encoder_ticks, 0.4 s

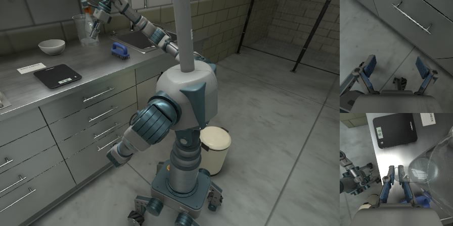R joints 108 28 -49 71 -91 101 -19, 640 -142 1100, 28 47 -84, 89 -45 4, 9. L joints 45 1 -98 82 -2 -94 -65, 391 -51 471, 59 22 -77, 36 -93 1, 96. Torso joints 196. Base. Camera -165 618 1441, 31 -71 -63, -90 -44 5
3279,2366,1486,2852,1017,3194,1837,9,2565,2057,935,2979,2022,975,1312,96,196,0,0,2048

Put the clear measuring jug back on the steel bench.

3279,2368,1486,2857,1014,3193,1837,0,2564,2057,934,2980,2021,974,1313,96,196,12,2,2040
